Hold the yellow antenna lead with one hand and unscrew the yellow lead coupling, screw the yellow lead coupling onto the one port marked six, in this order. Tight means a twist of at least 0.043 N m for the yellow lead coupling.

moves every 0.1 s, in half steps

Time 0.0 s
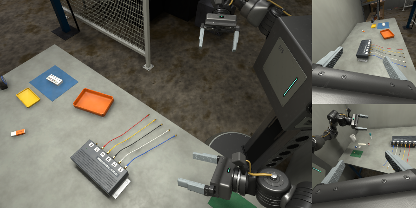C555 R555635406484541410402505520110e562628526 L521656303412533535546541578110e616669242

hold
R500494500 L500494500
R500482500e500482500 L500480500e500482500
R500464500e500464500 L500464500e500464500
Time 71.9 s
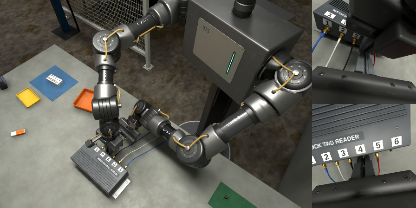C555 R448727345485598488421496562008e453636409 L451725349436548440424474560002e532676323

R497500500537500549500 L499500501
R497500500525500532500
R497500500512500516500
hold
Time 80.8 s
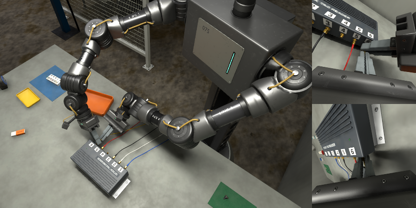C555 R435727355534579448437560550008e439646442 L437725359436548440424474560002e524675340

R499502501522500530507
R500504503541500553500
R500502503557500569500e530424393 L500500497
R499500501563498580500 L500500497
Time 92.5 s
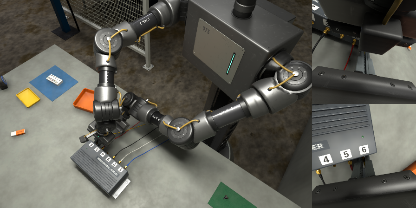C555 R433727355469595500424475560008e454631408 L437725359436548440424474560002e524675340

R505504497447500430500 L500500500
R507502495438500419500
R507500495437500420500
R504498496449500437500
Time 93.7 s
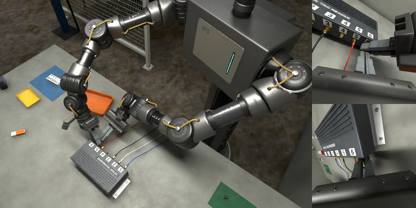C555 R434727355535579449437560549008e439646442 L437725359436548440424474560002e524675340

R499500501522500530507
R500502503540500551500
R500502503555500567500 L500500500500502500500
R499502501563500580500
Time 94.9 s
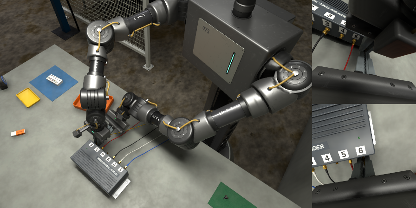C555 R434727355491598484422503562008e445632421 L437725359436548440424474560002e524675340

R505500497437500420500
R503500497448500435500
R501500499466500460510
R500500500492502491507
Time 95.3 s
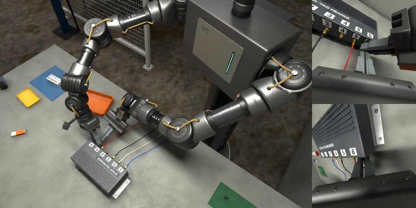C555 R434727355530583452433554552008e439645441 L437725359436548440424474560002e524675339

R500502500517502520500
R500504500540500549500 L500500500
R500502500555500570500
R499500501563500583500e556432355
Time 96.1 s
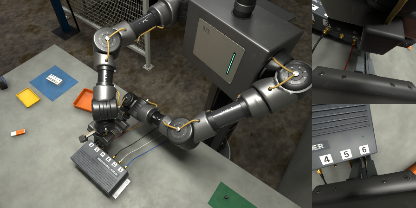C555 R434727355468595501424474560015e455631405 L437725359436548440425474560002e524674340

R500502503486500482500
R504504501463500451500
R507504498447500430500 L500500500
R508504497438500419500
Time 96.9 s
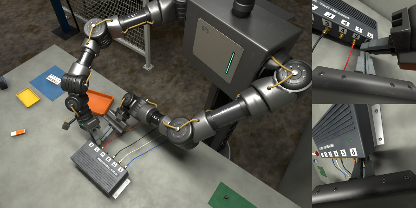C555 R434727355529583452433553552008e439645441 L437725359436548440424474560002e525674340

R501502501515502519500 L500498500
R500504500538502550500e508442440
R500504500555500570500
R497500500564500581500
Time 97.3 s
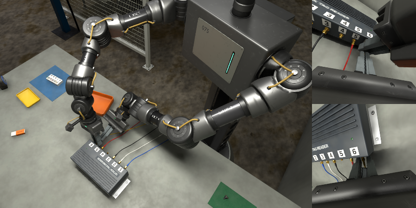C555 R434728355514592464426534559015e441636431 L437725359436548440424474560002e524674340

R496496502564500581500
R496494502551500566500
R499494501534500546485
R497498503509500514500
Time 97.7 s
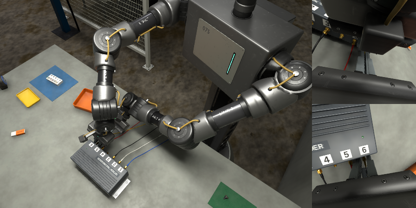C555 R434727355465594503425470559015e455632405 L437725359436548440425474560002e524674340

R500502503486500482500
R501504501464500450500
R505504497446500428500 L500500500
R507504495438500419500
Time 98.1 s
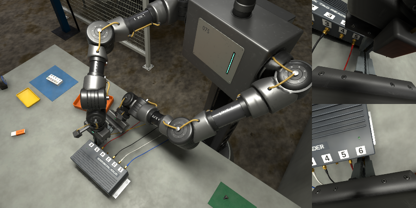C555 R434727355491598484422503562008e445633421 L437725359436548440424474560002e524674340

R507500495437500420500
R503500497449500437500
R503500497465500455500
R500500500482500478500
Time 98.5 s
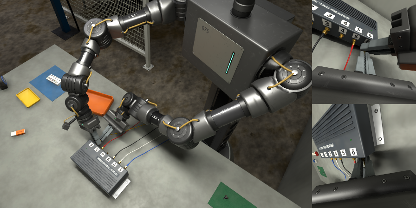C555 R434727355532581451435556551008e439645441 L437725359436548440424474560002e525674340

L500500500
R500500500499500499500
hold
hold
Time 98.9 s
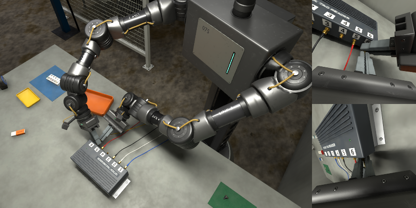C555 R434727355535578448437560549008e439646442 L437725359436548440424474560002e524674340

R500500500511502512510
R500502500523502528507
R500502500541500550500e510438437
R501504501555500567500
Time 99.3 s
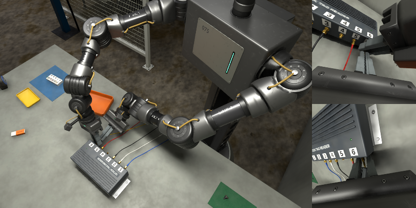C555 R434728355520590461429541557015e439640437 L437725359436548440424474560002e524674340

R499500501563500580500
R497498503563498583500
R494494500552498568500
R497494500535500545485
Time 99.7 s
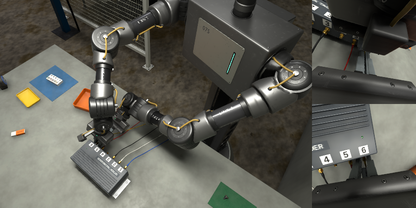C555 R433727355468595501424473560009e452632409 L437725359436548440425474560002e524674340

R499498501511502512500
R501500501486500482500
R504504498461500450500 L500500500
R507502498446500431500 L500500500500498500500
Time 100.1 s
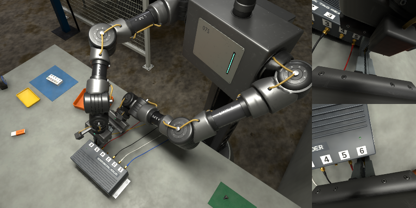C555 R434727355478597494422487562008e449632414 L437725359436548440425474560002e524674340

R507502495437500420500
R507500495437500420500
R504498498449500437500
R501498499466500460510
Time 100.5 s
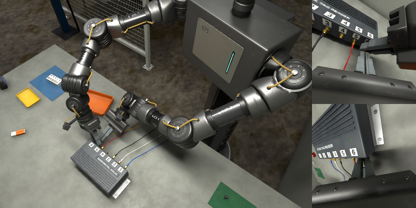C555 R434727354530583452434554552008e439643439 L437725359437548440424474559002e524674340

R500500500492500491507 L501498499
R500500500517502520500
R501502501540502549500e508440440
R501504501557500569500
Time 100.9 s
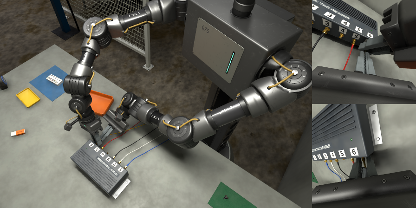C555 R434727355520590460429541557015e439640437 L437725359436548440424474560002e524674340

R499502501564500581500
R496498502563500580500
R496496502551498566500
R496494502534500546485
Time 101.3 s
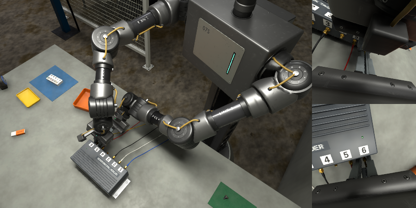C555 R434727355468595501424474560015e452631409 L437725359436548440424474560001e524674340

R497498503511500515500
R500502503488500484500
R501504501463500451500 L499500501
R505504497447500430500
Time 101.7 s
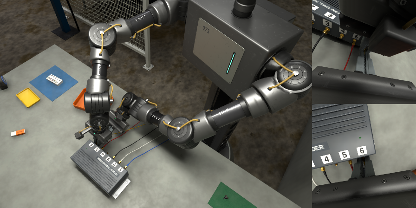C555 R434727355478597493422486562008e449631414 L437725359436548440424474560001e524674340

R507504495438500419500 L500500500
R507502495438500419500
R505500497448500435500
R503500497465500458510
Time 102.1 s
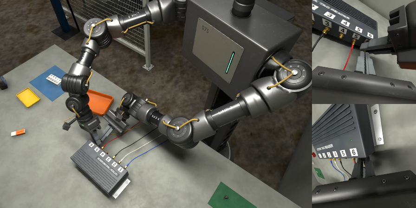C555 R434727354530583453434554552008e439643439 L437725359436548440424474560001e524674340

R500500500492502491507 L501498501
R500502500517502520500
R501504499540500549500
R501504501555500570500e528430393 L501500499
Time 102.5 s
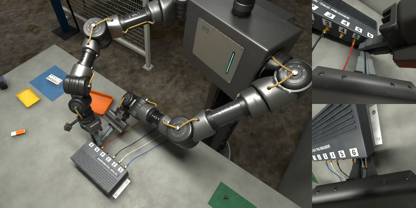C555 R434728355515592465427534559015e439641436 L437725359437548440424474559002e524674340

R497500503563500580500
R496498504563500583500
R496496502552500568500
R497494500537500546485
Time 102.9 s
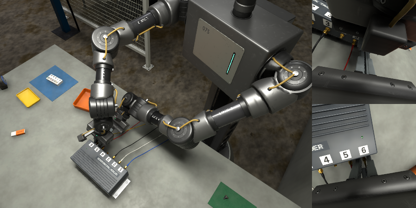C555 R434727355468595501425474560015e452632409 L437725359436548440424474560001e524675340

R499498501511500512500
R500502503486500482500
R504506501461500450500
R507504498447500430500
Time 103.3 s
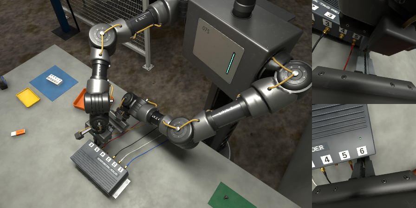C555 R433727355484598489422494562008e450632413 L437725359436548440424474560001e524675340

R508504497437500417500
R507502495437500420500
R504500498449500437500
R504500498466500457500
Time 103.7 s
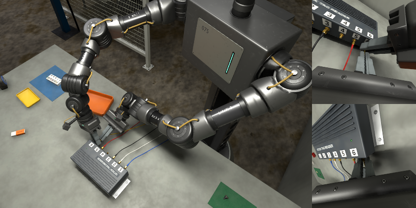C555 R434727354527585455432550554008e439643439 L437725359437548440424474559002e524675340

R501500501483500477500
R501500501492500491500
hold
hold
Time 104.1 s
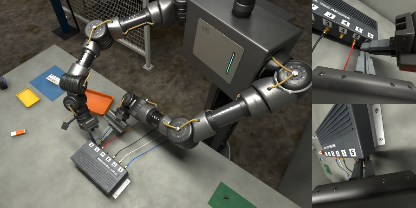C555 R434727354535578448437560549008e439647442 L437725359436548440424474560001e524675340

hold
hold
L501498501
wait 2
R501502501509500514510
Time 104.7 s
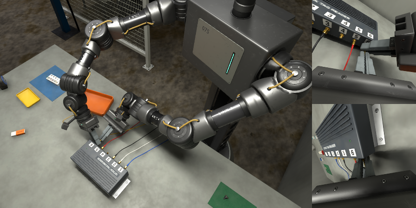C555 R434727354535578448437560550008e439647442 L437725359436548440424474560001e524675340

R501502501524500530507e501458472 L501498501500502500500
R500504503543500551500
R500500500554500569500
R499500501562500581500
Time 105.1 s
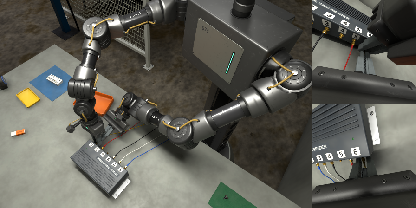C555 R434728355502597475423517561015e441637431 L437725359436548440424474560001e524674340

R496496502563500583500
R496494499552500568500
R497492497535500545485
R499496501509500514500
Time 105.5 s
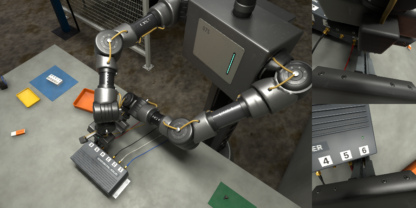C555 R433727355464593505426468559008e456632405 L437725359436548441425474560001e524674340

R503500500486500482500
R504502498461500450500
R507500498445500430500 L501500501
R507500495437500420500
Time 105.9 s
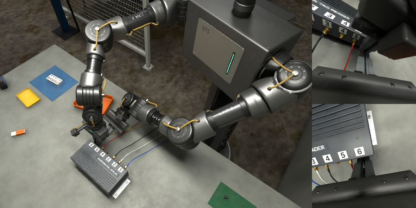C555 R434727355498598478422512562008e445633421 L437725359436548440424474560001e524674340

R507498495437500420500
R503496497449500437500
R501496499466500460510 L501498501
R500498500494500492507
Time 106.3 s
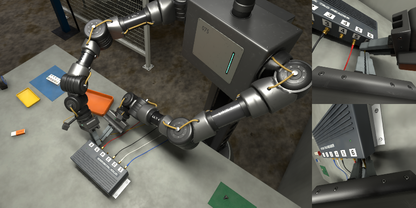C555 R434727354533580450436558551017e439645441 L437725359436548440424474560001e525674340

R499500501517502520500
R500500500538500550500e509440441
R501504501554500569500
R499500501564500581500
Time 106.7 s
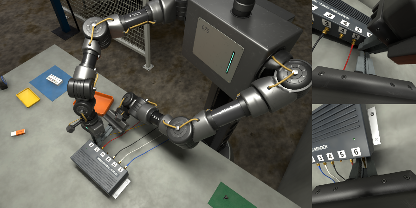C555 R434728355502597475423518561015e441637431 L437725359436548440424474560001e524674340

R497498503564500581500
R496494502552500568500
R496494502534500546485
R497498503509500514500
